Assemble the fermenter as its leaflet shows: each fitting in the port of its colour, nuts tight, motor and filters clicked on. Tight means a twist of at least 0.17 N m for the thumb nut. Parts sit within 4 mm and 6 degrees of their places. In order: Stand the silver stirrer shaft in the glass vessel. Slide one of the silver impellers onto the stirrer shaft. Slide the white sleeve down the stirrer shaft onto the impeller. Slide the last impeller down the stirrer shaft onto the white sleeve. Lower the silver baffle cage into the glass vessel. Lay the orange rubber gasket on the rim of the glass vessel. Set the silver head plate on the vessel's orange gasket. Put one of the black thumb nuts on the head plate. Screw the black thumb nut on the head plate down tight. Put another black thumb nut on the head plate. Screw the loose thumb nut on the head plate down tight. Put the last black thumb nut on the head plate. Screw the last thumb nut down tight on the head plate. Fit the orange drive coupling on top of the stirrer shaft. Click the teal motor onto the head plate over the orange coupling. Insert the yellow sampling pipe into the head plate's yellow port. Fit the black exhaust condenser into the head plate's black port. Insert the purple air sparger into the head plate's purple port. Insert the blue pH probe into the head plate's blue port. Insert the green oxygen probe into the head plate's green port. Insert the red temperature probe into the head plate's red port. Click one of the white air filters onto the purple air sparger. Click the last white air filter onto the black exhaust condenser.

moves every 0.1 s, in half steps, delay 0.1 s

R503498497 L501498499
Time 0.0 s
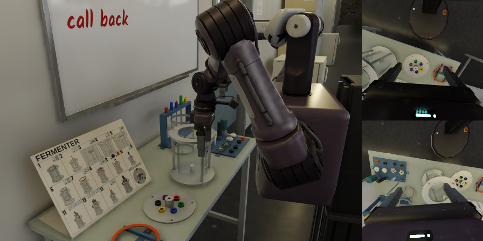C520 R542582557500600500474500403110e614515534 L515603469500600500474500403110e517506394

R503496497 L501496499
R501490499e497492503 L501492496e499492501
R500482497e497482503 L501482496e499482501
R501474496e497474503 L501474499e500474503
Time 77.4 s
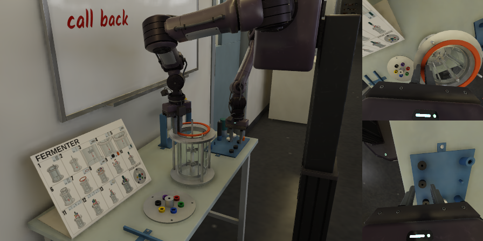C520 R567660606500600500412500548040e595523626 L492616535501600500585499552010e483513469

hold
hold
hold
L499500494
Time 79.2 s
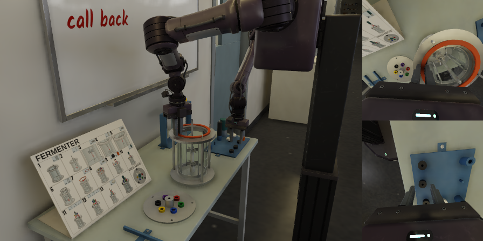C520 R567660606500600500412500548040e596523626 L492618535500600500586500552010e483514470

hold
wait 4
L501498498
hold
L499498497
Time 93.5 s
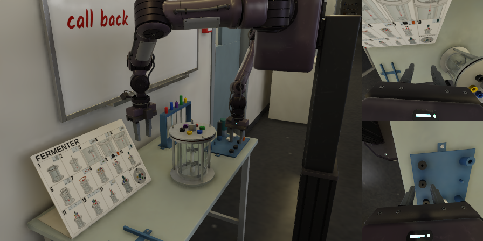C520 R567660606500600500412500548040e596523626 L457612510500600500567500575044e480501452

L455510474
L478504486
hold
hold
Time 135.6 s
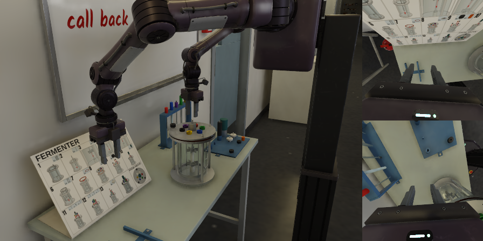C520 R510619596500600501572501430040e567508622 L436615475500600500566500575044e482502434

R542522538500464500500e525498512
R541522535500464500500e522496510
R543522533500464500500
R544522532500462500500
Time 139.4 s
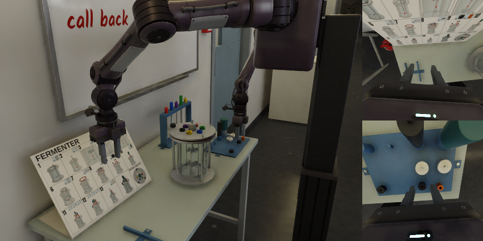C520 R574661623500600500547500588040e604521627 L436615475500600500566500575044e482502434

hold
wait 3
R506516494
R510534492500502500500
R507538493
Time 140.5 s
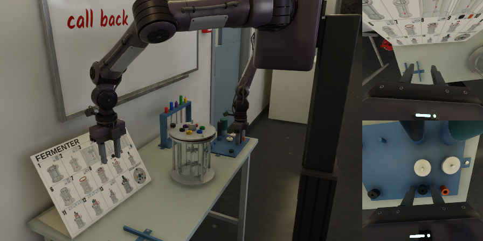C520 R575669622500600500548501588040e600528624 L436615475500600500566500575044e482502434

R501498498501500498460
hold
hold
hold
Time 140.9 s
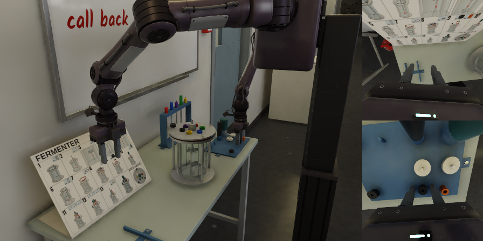C520 R575669622501600500548500588035e600528624 L436615475500600500566500575044e482502434

hold
hold
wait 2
R488474499502492501500
R472446498502484501500
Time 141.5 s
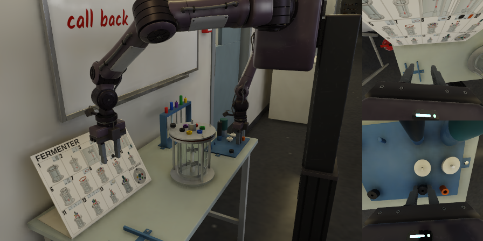C520 R574668622501600500547500588024e600528624 L436615475500600500566500575044e482502434

R453436498500474500500
R440440493498466499500
R434442487498464499500
R435446483500464500500
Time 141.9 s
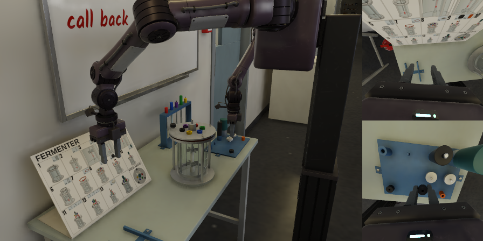C520 R563655622500600500527500596024e600520627 L436615475500600500566500575044e482502434

R436448477500464500500
R438448470500464500500
R440450464500464500500
R442452461500462500500e455482499
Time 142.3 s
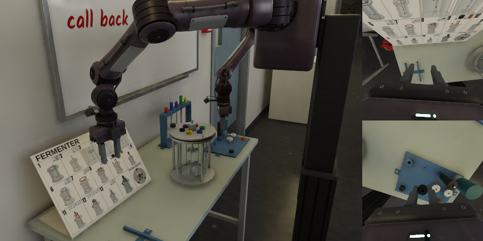C520 R548643616500600500499500600024e595515629 L436615475500600500566500575044e482502434

R445454456501462498500
R449454451501464498500
R454456447500464500500
R457458445500464500500
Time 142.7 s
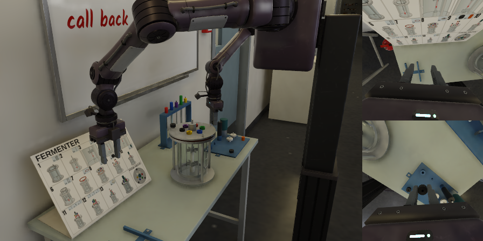C520 R536633606500600501470499596024e586511628 L436615475500600500566500575044e482502434

R462460441500464500500
R466460439500464500500
R471462435500464500500
R475464433500464500500
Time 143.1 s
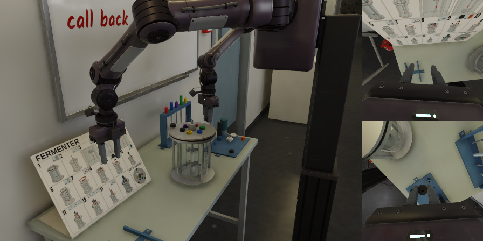C520 R527624593500600501445499583024e578509626 L436615475500600500566500575044e482502434

R482468433500464500500e448486480
R488468432498464499500
R494468431498464499500
R499470430500462500500
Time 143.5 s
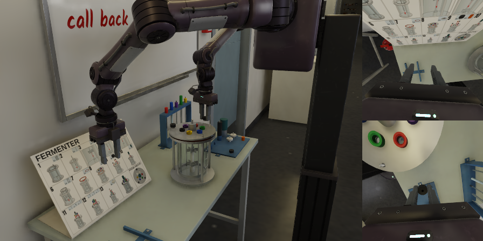C520 R523617578500600500424500565024e568506622 L436615475500600500566500575044e482502434

R504472430500462500500
R509474429500464500500
R516476433500466500500
R518478440500468500500
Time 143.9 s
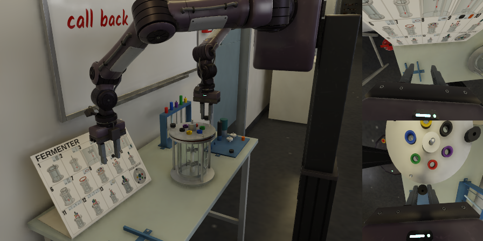C520 R524611562500600500409500540024e558504617 L436615475500600500566500575044e482502434

R516486455500474500500
R513496470500482500500
R510500485
R507500497500498500500
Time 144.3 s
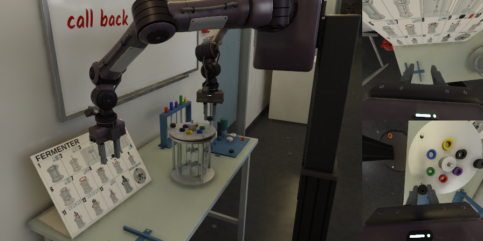C520 R527609553500600501403500524024e552504612 L436615474500600500566500575044e482502434

hold
hold
hold
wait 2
R503498502
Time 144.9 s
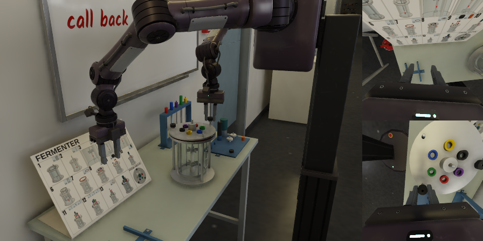C520 R527609553500600501403500524024e552504612 L436615474500600500567500575044e482502434

hold
hold
hold
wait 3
R502512501
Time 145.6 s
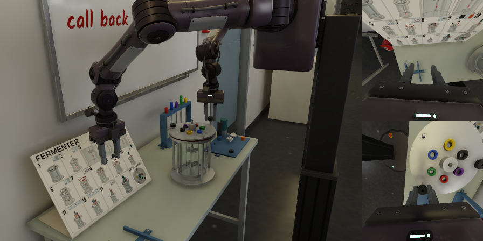C520 R527609553500600501403500524024e552504612 L436615474500600500566500575044e482502434

R502524501
R502524501
R504518501
R504510501
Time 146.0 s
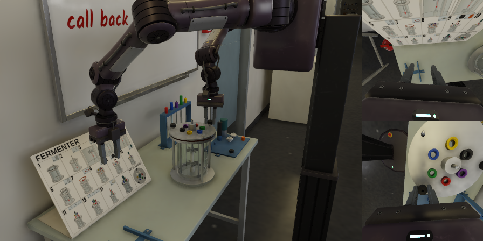C520 R527614553500600501403500524024e552506612 L436615474500600500566500575044e482502434

hold
R504500501498500499500
R504498501
hold
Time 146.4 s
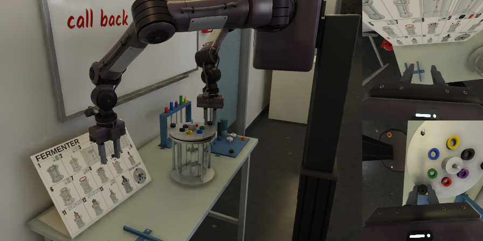C520 R527615553500600501403500524024e552507612 L436615474500600500566500575044e482502434

hold
R504498501500544500500
R504498501500588500500
R504498501497602501500
R504498501499604502500e514520507
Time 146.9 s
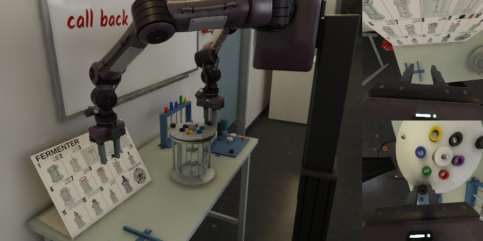C520 R527615553500600501422500562024e553510612 L436615474500600500566500575044e482502434

R504498501500604500500
R504498501500604500500
R504498501500604500500
R504498501500604500500
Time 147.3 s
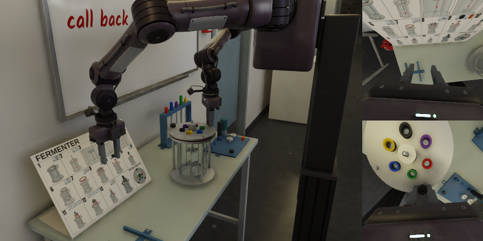C520 R527615553500600500490500600024e557515614 L436615474500600500566500575044e482502434

R506498499500604500500
R506498499500604500500e507516500
R506498499500604500500
R506498499500604500500e500500500
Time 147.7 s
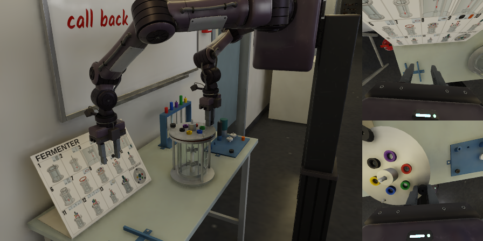C520 R527615554500600500565500576024e560520614 L436615475500600500567500575044e482502434

R506498499500602500500
R506498499500602500500e501504498
R504498498499604502500e496494499
R504498498500604500500
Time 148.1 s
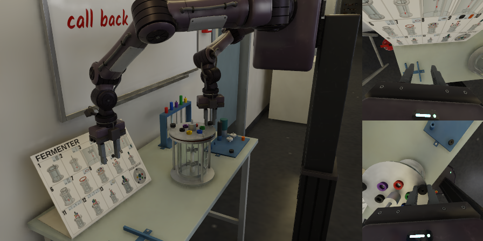C520 R527615554500600500600500507024e560521614 L436615475500600500566500575044e482502434

R504498498500604500500e498500499
R503498499499604502500e498496499
R503500499500604500500
R503500499500604500500e495498497
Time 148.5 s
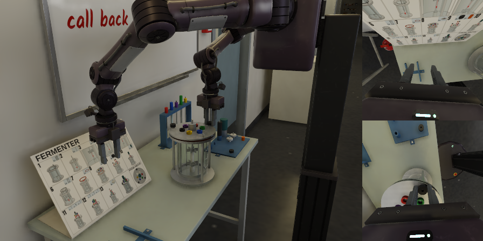C520 R527615554500600500575500433024e560520614 L436615475500600500566500575044e482502434

R503500499499604502500
R503500499500604500510e502510497
R503500499500604500500
R503500499502596501500
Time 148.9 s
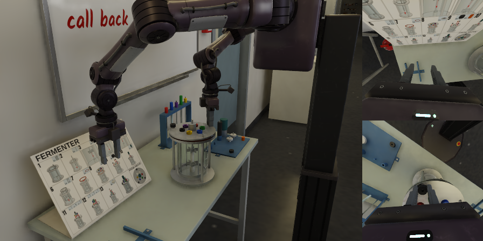C520 R527615553501600500504500400024e561521614 L436615475500600500566500575044e482502434

R503500499502560501500
hold
R502498501499504502500
R502498501499492502500
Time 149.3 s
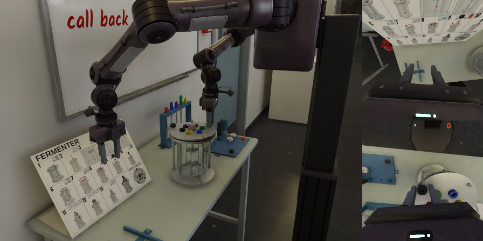C520 R527615553500600501468501405034e562524614 L436615474500600500566500575044e482502434

R504498501500452500500e492486502
R504498501500412500500
R502498501500396500500
R502500501500392500500e485478497
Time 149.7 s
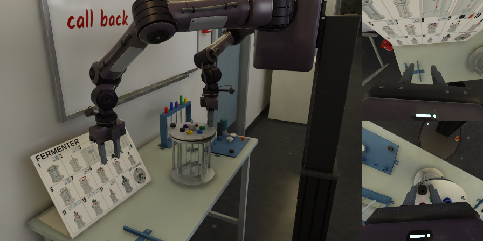C520 R527615553500600500513500401034e561522614 L436615474500600500566500575044e482502434

R503500499500392500500
R503498499500392500500
R503498502500392500500e483474496
R502498501500392500500
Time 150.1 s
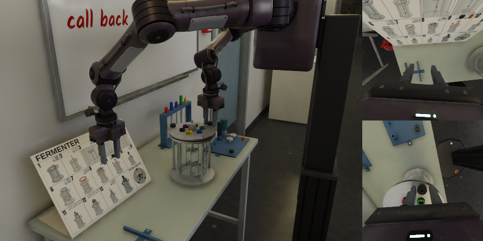C520 R527615553500600500582500443034e559518614 L436615474500600500566500575044e482502434

R502498501500392500500
R503500499500392500500
R503500499500392500500e483474493
R504498501500392500500
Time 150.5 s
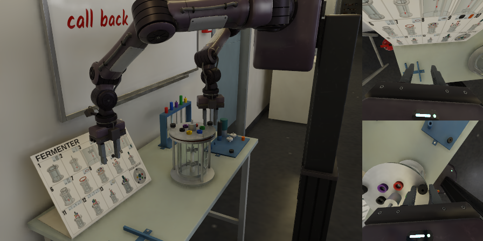C520 R527615553500600500598500522034e555513613 L436615474500600500566500575044e482502434

R502498501500392500500
R502500501500392500500e482472491
R502498501500392500500
R504498501500392500500
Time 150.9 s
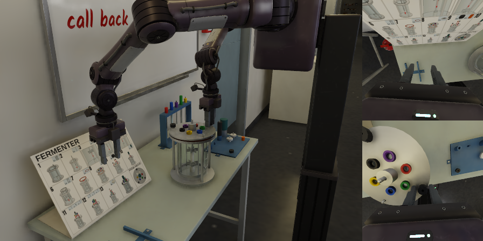C520 R527615553500600500549500587034e551506611 L436615474500600500566500575044e482502434

R504498501500392500500e483470489
R502498501500392500500
R502498501500392500500e493488493
R503500499498392499500e499496502
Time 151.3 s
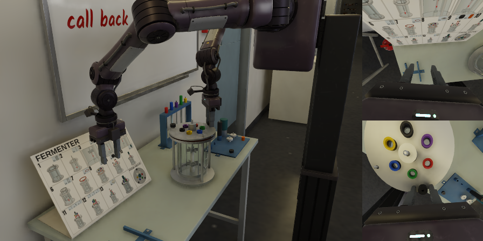C520 R527615553500600501469499595034e548500608 L436615474500600500566500575044e482502434

R503500502498392499500e503504502
R503498502500392500500e502502504
R504500501500392500500e497496501
R503500499500392500500e499500502
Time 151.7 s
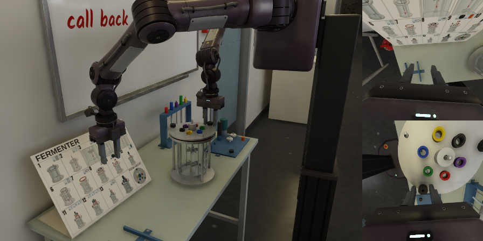C520 R527615553500600500409500541034e548500608 L436615475500600500566500575044e482502434

R502500501500392500500e499498502
R502498501500392500466
R502498501500392500500
R503498499500400500500
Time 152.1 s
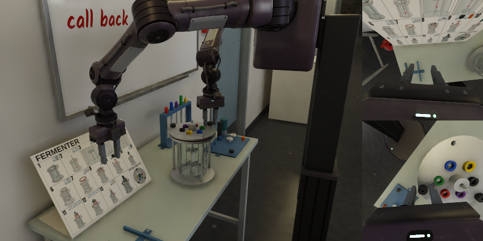C520 R527615553500600500408500460034e547498607 L436615474500600500566500575044e482502434

R503498499500438500500
hold
hold
R504498501500500500500
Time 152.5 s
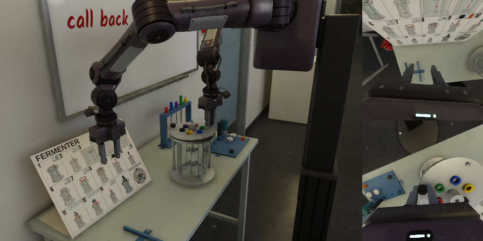C520 R527615553500600500430500429023e544494605 L436615475500600500567500575044e482502434

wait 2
R503500499500546500500
R503500499500592500500
R503500499500608500500
R504500501500610500500
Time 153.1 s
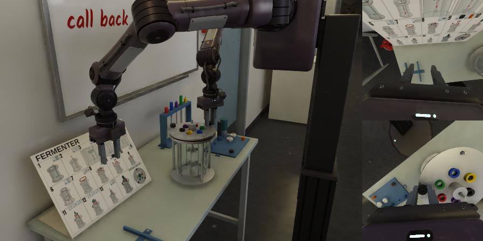C520 R527615553500600501410500456023e546497607 L436615474500600500566500575044e482502434

R504500501499608502500
R504500501500608500500
R504500501500608500500e513526509
R504500501499608502500
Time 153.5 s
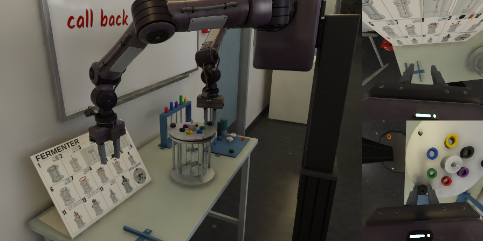C520 R527615553500600500407500538023e550505611 L436615474500600500566500575044e482502434

R504500501500608500500
R504500501500608500500
R504500501500608500500
R504500501500608500500e512522503
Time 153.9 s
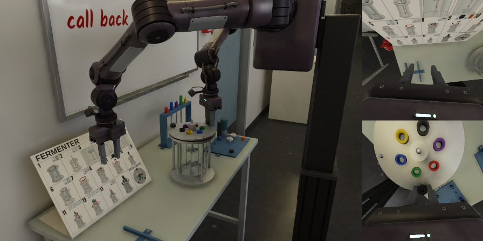C520 R527615553500600500465500594023e554510613 L436615474500600500566500575044e482502434

R504500501500608500500
R506500499500608500500
R506500499502608501500
R506500499500608500500
